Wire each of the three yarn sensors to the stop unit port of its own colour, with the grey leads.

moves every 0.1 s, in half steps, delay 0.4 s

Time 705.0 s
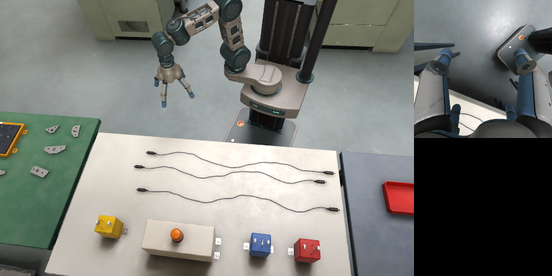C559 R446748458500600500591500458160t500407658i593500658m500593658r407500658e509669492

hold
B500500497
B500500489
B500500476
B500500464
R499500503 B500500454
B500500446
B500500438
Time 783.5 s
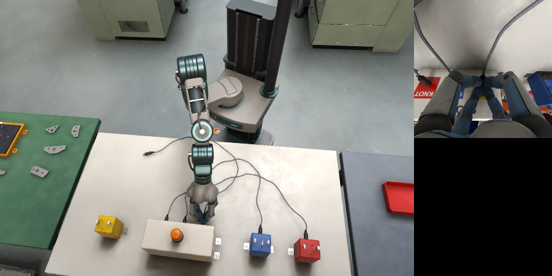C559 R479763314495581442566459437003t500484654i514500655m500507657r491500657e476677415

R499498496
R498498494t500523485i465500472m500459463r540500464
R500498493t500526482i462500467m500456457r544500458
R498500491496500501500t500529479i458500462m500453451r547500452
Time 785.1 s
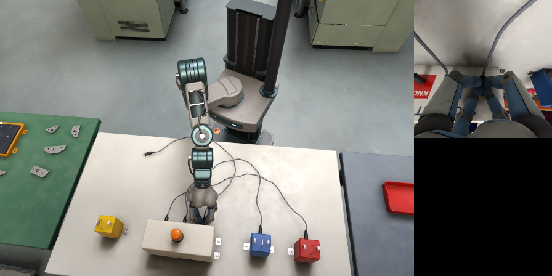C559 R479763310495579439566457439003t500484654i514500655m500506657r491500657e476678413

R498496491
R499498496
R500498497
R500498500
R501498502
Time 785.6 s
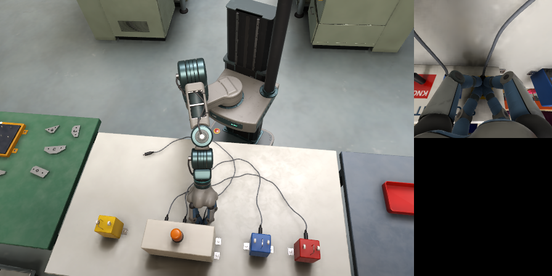C559 R479763310495579439566457439003t500484654i514500655m500506657r491500657e476678413

R501498504
hold
hold
R500496503t500528480i459500463m500454452r546500454
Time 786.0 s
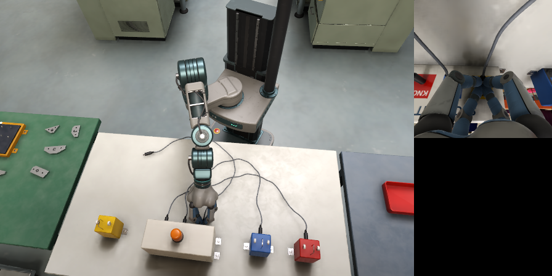C559 R479763310495578438566456439003t500484654i514500655m500506657r491500657e476678414

R501496502t500521487i468500475m500465468r536500468
R501492504t500506497i489500493m500492490r510500490
R500486507t500495502i506500502m500513499r490500499
R502476513t500493503i509500503m500516501r488500501
R503468520t500492503i510500503
R501472522500508500500t500496502i506500502
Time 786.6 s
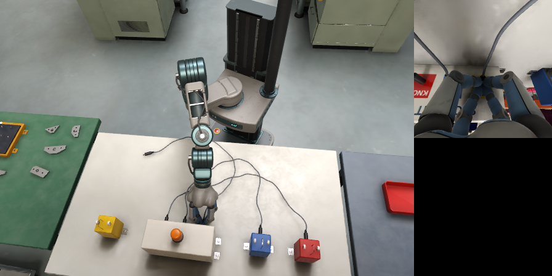C559 R479763310495578437566456440003t500484654i514500655m500506657r490500657e476678414

R498482521500518500500i502500501
R495484531502526499500t500501500
R486480542502534499500i499500500r499500500
R474480556502538499500
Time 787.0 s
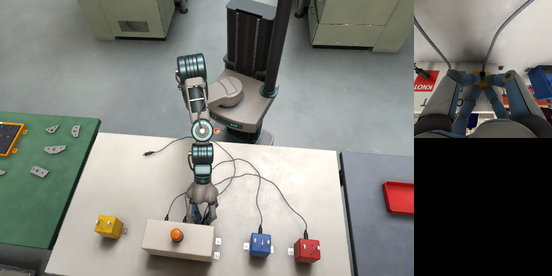C559 R479758313494578437566456439025t500477657i522500657m500521657r480500657e476675419

R466482562502540499500
R457486569502540499500
R450490574502538499500
R442492580502538499500
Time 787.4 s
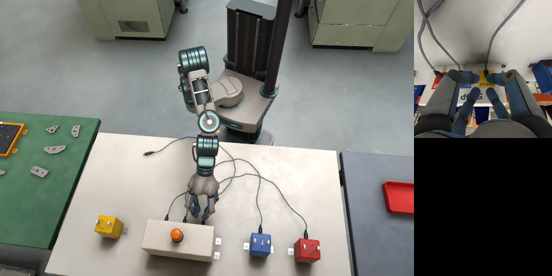C559 R477754320483578440552455427027t500477658i523500658m500523657r478500657e478672424

R437494583503540500500
R434498586503540500500
R433502584502538499500
R430504584502538499500
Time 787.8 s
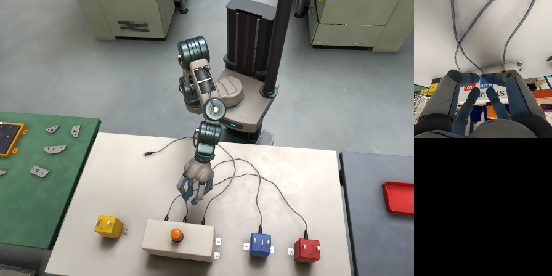C559 R467751335468579447529455416027t500477658i523500658m500523657r478500657e477670433

R430504584502538499500
R430506581503538500500
R430508581503538500500
R431510575502538499500
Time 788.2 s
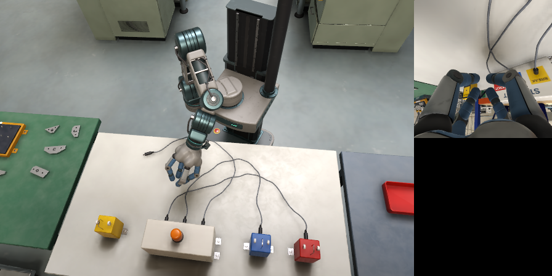C559 R453751353455579458505456411027t500477658i523500658m500523657r478500657e473668442

R434512573502538499500
R440514567502538499500
R445516560502540499500
R452516553502540499500
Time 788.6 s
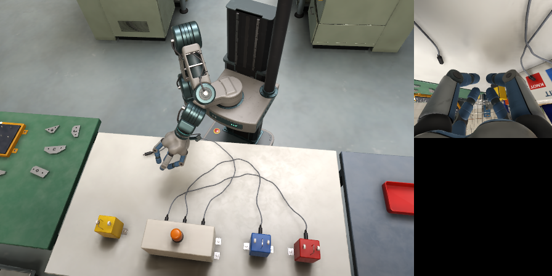C559 R438752371446580473480457412027t500477658i523500658m500523657r478500657e471668449

R458516544502538499500
R469516533502532499500
R478514521500528500500
R488510511501522502500e497512475
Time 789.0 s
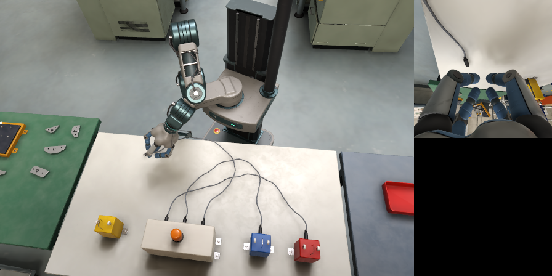C559 R426755385442581489456457421027t500477658i523500658m500523657r478500657e470668449

R495508506501516502500e498510477
R496508505500512500500
R499506498500510500500
hold
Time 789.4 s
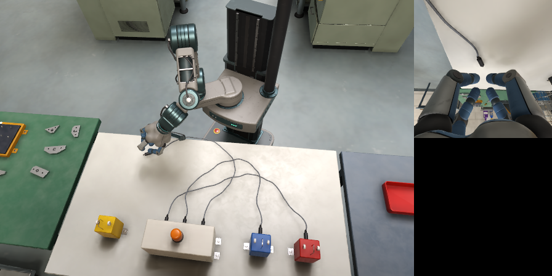C559 R419758391441581503439458433027t500477658i523500658m500523657r478500657e469669444

R500500500500504500500
hold
R500502500
hold
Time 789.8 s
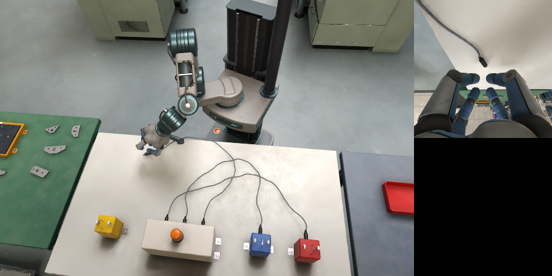C559 R419760392441581509433458439027t500477658i523500658m500523657r478500657e469670441

hold
hold
R500504500500492500500
R498510501500484500500
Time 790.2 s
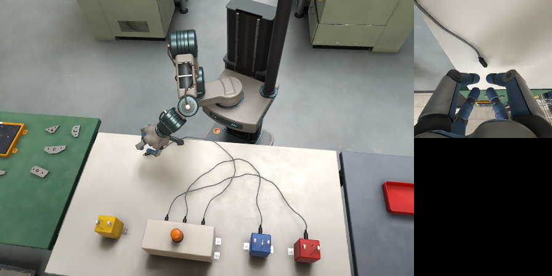C559 R419760392442581509432458439027t500477658i523500658m500523657r478500657e469670440

R497514502500474500500
R495516504500468500500
R495518504499464498500
R495518504499464498500
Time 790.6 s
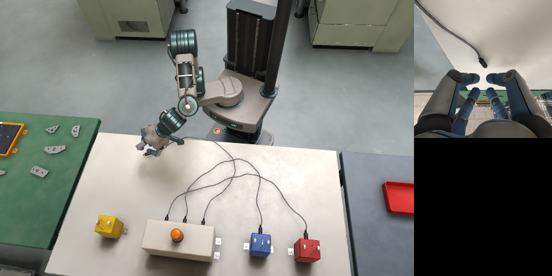C559 R419761392441581506436458436027t500477658i523500658m500523657r478500657e469670442

R492524503500466500500
R492532503500470500500
R495538504
R497538502500494500500e495510486
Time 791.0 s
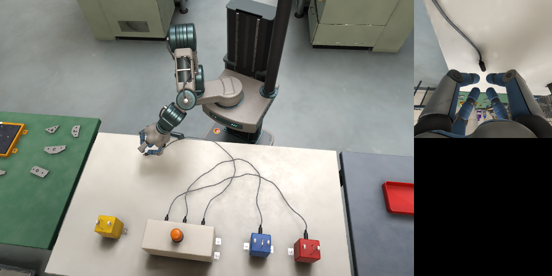C559 R418765392442581492453458422027t500477658i523500658m500523657r478500657e468669450

R499530498
R501520502
hold
hold
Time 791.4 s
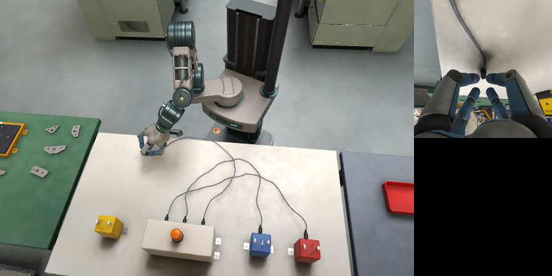C559 R417772392443581484464458416027t500477658i523500658m500523657r478500657e467670450

R500506500m500495500r505500500
hold
Rm500495500r505500500
Rm500495500r505500500
Rm500495500r505500500
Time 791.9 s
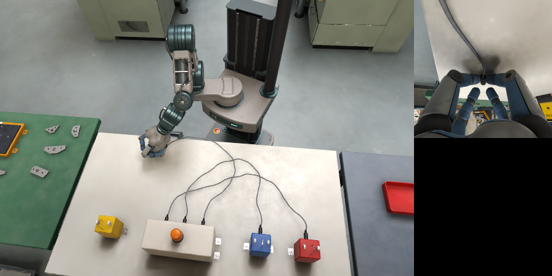C559 R417774393443580484465458416025t500479657i521500657m500523657r478500657e467671449

Rm500495500r505500500
Rm500495500r505500500
Rm500495500r505500500
Rm500495500r505500500
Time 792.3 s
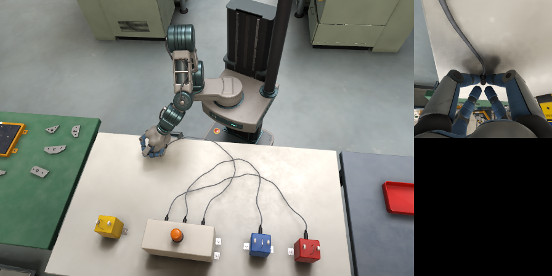C559 R417774392443580484465458416018t500479657i521500657m500517658r484500658e467671449

Rm500494500r506500500
Rt500505498i491500497m500489494r511500494
Rt500518490i472500483m500469477r531500477
Rt500529480i457500466m500455457r544500457
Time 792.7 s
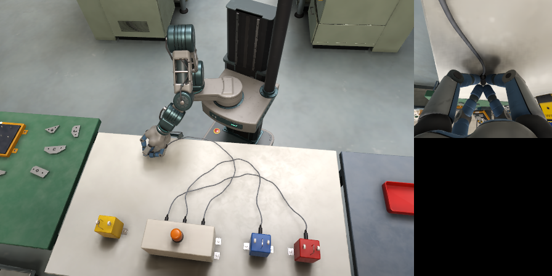C559 R417774392443581484465458416013t500479657i521500657m500512658r489500658e467671449

Rt500531478i455500461m500453452r546500452
Rm500454453
Rt500527481i459500463
hold
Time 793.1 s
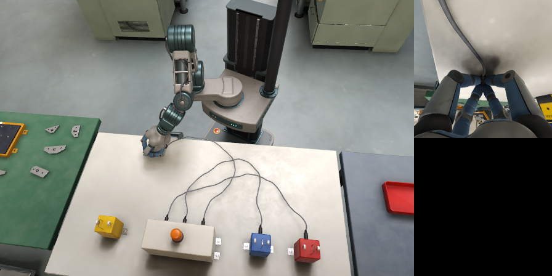C559 R417775392443581484465458416007t500483655i517500656m500509657r492500657e467671448

hold
R499488498
R498472497
R493454490500494500500t500525483i461500467m500456457r543500457
R490446480502486499500t500521487i467500475m500461466r538500466
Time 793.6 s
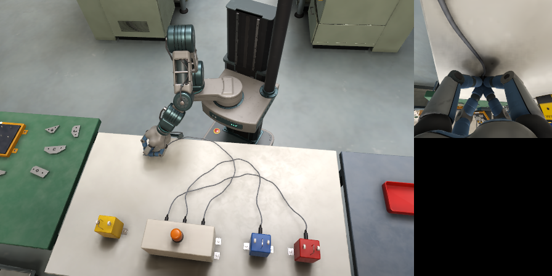C559 R417774392443581484465458416004t500485654i514500654m500508657r493500657e467671448

R485444469502476499500t500518489i470500478m500465470r535500470
R480446460500468500500
R478450449500464500500t500520488i468500476m500462468r537500468
R475456442500464500500m500463468
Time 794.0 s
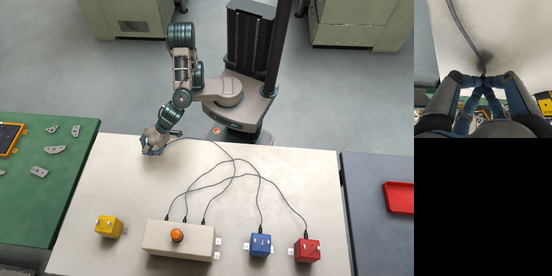C559 R416768391444581482467459415005t500485654i514500654m500508657r493500657e466669454

R471464434500464500500t500519489i470500478m500464470r535500470
R469470431500464500500t500520488i468500476m500462468r537500468
R468474426500464500500t500523485i464500471m500459462r541500462
R468478422500464500500t500526482i461500466m500456456r544500456
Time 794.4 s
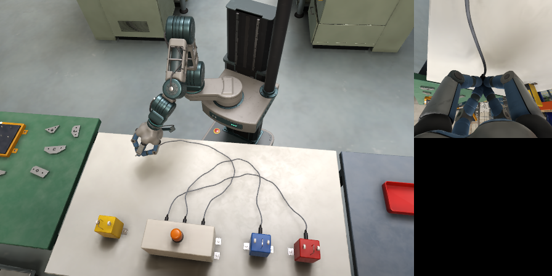C559 R412757381450581471487459410005t500485654i514500654m500509657r492500657e465669458

R466482420499464498500t500527480i459500463m500454453r545500453
R468488419499464498500
R469492421500464500500
R469494421500464500500
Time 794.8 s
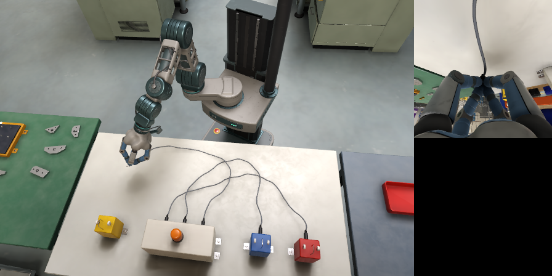C559 R406751366459582459511460409005t500485654i514500654m500509657r493500657e460670451

R472498424497464500500
R473502430497464500500
R479504441500468500500
R484504452500474500500
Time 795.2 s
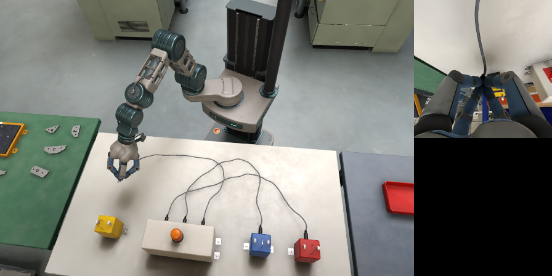C559 R399748349472583451534461415005t500485654i514500654m500508657r493500657e451675439

R490504463499480498500t500526482i461500466m500456457r543500457
R491504474497484500500t500521487i467500474m500461466r538500466
R495506479498488501500t500518489i470500479m500465471r535500471
R496506481500492500500
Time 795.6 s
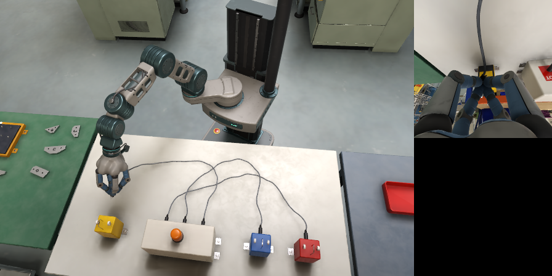C559 R395748335485583446553461425005t500485654i514500654m500508657r493500657e442683429

R498504484i470500478
R496504491500498500500
R499500496
R500500497
